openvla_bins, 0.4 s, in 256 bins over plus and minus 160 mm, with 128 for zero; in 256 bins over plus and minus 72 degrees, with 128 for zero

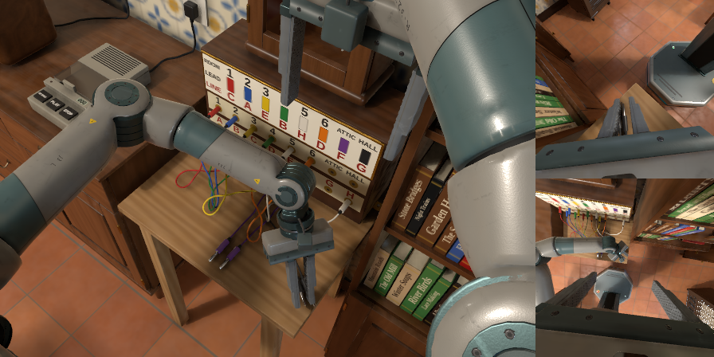R 82 -69 521, -3 61 79, 80 49 -35, 128. L 72 245 929, 11 89 44, -96 21 -20, 20. Base. Camera 917, 3 -61 -79

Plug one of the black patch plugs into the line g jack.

128 128 128 128 128 128 255 128 133 135 128 128 128 40 128 128 128
